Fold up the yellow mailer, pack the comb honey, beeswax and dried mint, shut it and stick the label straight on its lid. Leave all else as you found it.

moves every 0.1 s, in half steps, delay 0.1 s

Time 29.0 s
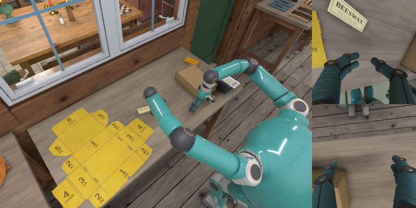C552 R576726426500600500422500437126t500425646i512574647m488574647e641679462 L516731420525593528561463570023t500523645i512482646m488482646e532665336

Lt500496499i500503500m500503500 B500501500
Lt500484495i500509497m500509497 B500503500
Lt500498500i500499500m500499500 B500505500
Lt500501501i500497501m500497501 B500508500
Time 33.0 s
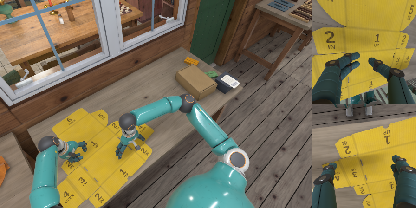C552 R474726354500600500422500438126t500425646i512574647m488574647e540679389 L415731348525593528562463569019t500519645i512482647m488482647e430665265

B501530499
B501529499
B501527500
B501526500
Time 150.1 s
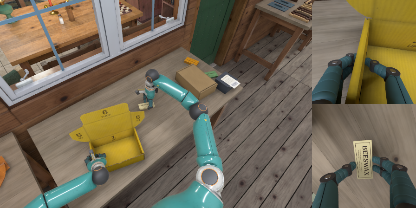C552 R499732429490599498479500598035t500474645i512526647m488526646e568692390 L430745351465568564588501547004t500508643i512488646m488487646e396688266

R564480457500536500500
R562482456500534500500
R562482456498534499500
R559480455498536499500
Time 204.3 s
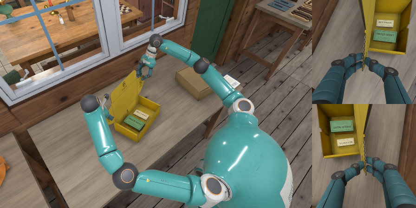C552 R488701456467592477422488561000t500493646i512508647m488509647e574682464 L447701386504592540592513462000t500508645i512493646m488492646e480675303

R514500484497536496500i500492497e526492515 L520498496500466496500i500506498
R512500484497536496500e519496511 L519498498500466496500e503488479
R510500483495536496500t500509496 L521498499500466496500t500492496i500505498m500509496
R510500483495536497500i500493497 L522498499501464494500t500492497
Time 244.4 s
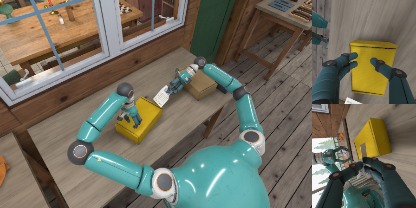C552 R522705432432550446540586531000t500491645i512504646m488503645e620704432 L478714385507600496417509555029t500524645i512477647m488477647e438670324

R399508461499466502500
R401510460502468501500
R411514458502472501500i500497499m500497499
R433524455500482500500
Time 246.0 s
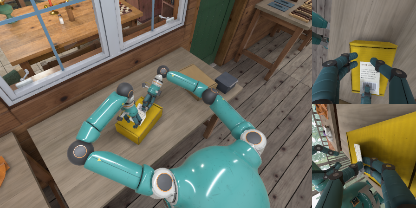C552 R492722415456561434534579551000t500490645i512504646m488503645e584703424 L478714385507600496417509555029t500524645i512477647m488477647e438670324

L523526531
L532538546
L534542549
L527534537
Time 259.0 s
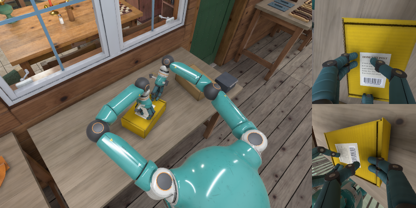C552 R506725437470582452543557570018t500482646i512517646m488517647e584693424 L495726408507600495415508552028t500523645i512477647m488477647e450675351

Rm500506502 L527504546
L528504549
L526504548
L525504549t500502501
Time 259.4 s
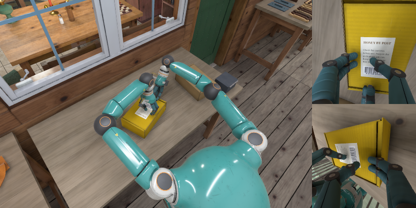C552 R506725437470582452543557570018t500482646i512517647m488517647e584693424 L501726418507600495415509552027t500522645i512477647m488477647e457675360

L514504546
L495504539t500503501
L477504525
Rm500506502 L468504503
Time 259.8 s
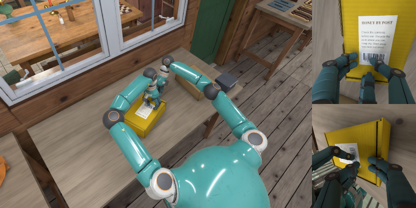C552 R506725437470582452543557570018t500482646i512517647m488517647e584693424 L503726426507600495415509552027t500522646i512477647m488477647e462676365

L465506481t500504500
L466506464
L468504456500500500500t500505501
Rm500505501 L469504452t500504501
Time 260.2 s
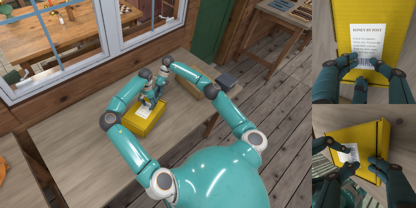C552 R506725437470582452543557570018t500482646i512517647m488517647e584693424 L496726421507600496415508552029t500523645i512477647m488477647e455676358

L469504452
L469504452
L480504453
L500504458t500501501
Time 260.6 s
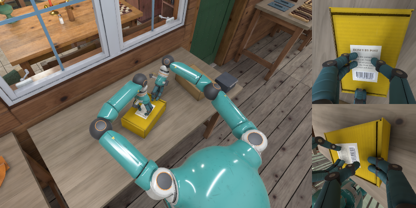C552 R506725437469582452543557570018t500482646i512516647m488517647e584693424 L490726412507600496415508552031t500525646i512477647m488477647e448676349

L521502465
L536502470t500499500
L541500479
L540500495t500498500
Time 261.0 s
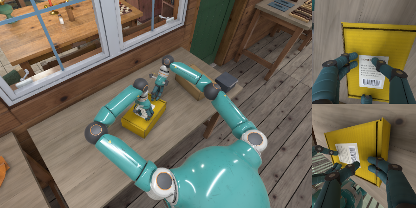C552 R506725437470582452543557570018t500482646i512516647m488517647e584693424 L495726404507600496415508552031t500526646i512477647m488477647e447675348

L536500517t500498500
L530500534
Ri500511503 L527502546
L526504548
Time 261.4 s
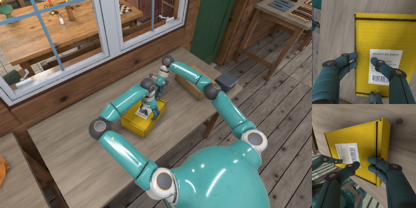C552 R506725437470582452543557570018t500482646i512516647m488517647e584693424 L503726408507600495415508552029t500524646i512477647m488477647e452675355

L526504548
L526504548
L524504542
L518504533t500500499
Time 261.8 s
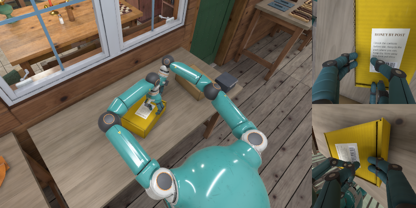C552 R506725437470582452543557570018t500482646i512516647m488517647e584693424 L509726418507600495415509552029t500524646i512477647m488477647e460676363

L510504520
L505504509
hold
hold
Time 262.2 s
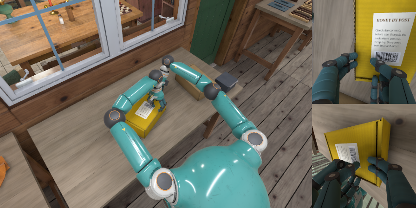C552 R506725437470582452543557570018t500482646i512516647m488517647e584693424 L511727422507600495415508552029t500523645i512477647m488477647e462676365

L499502502t500501501
R499506502 L499496502
R499492502 L499484502
R499478502m500504501 L500472500
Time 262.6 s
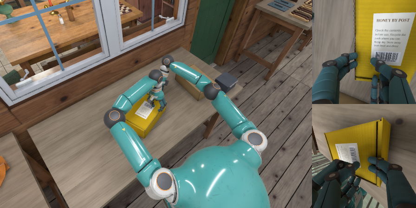C552 R506725438470582452543557570021t500482646i512520648m488520648e584692424 L511725422507600495415509552030t500524646i512477647m488477647e463676365

R499468502m500499500 L500468500
R499470502500502500500i500497499m500496499 L500476500t500499500
Ri500492498
Ri500491497
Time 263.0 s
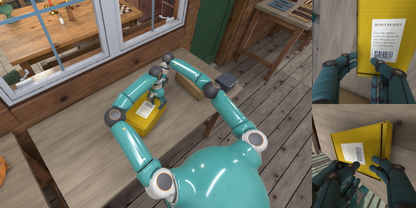C552 R506720438470582452544557569022t500482646i512523649m488518647e582689423 L511720422507600495415509552029t500524646i512477647m488477647e463674365

R500500500
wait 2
Ri500499500
L501500498
hold
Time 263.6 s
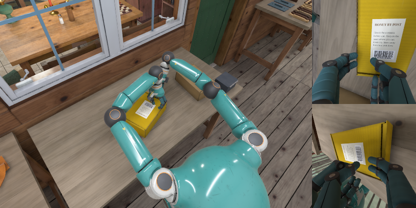C552 R506720438470582452544557569018t500482646i512517646m488517647e583689423 L511720422507600495415509552029t500523646i512477647m488477647e463674365

hold
hold
R518492504496500503500t500492500i500508500m500508500 L492492485t500508500i500492500m500492500
R536484508494500504500t500484500i500517500m500516500 L483484466t500517500i500484500m500484500
R557476511490500507500t500477500i500523500m500523500 L474476446t500518500i500483500m500483500
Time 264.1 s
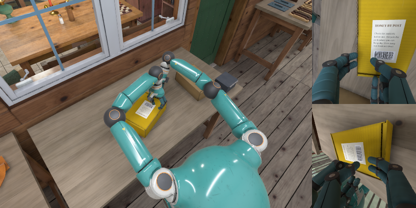C552 R509718438468581450543559568025t500478646i512520647m488520647e587690425 L510719419507600495415509552035t500527646i512474647m488474647e460673362

R569470513488500507500 L468470432
R576466516486500507500 L464468426
R575466515486498507500 L464466426i500497500
R561474511489498506500i500502500 L463466428
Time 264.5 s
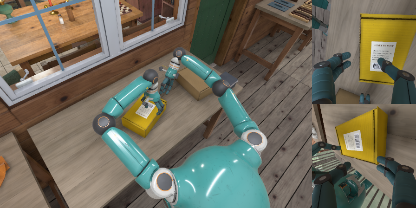C552 R523711441464575444540567563064t500459646i512539647m488540647e601691430 L503713405507600496415508552065t500542646i512460647m488460647e450670350

R542482509493500506500 L464466426498502499500m500499500
R522490504496500503500 L462468425
L463468428e471490431
L472474443e481488442
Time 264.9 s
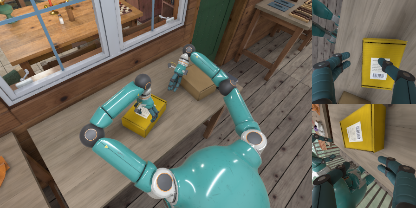C552 R531708443462571441538571560066t500458646i512541647m488541647e607692431 L494706389507600496416508553066t500542646i512459647m488459647e443668335

L479482459
L488490479
L496496494
hold
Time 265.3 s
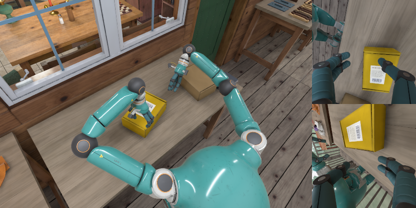C552 R531708442462571440538571560066t500458646i512541647m488541647e606692431 L490702381507600496416508553066t500542646i512459647m488459647e441667329

hold
hold
hold
hold
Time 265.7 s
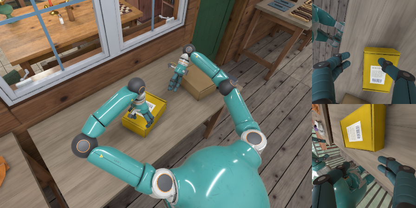C552 R531708442462571440538571560066t500458646i512541647m488541647e606692431 L490702381507600495416508553066t500542646i512459647m488459647e441667329

hold
hold
hold
hold
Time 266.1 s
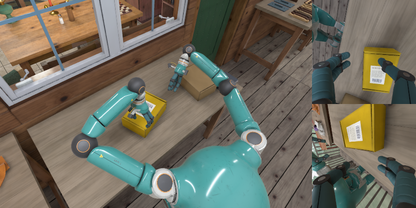C552 R531708442462571440538571560066t500458646i512541647m488541647e606692431 L490702381507600495416508553066t500542646i512459647m488459647e441667329

hold
hold
hold
hold
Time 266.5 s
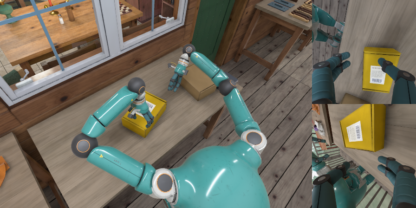C552 R531708442462571440538571560066t500458646i512541647m488541647e606692431 L490702381507600495416508553066t500542646i512459647m488459647e441667329

done
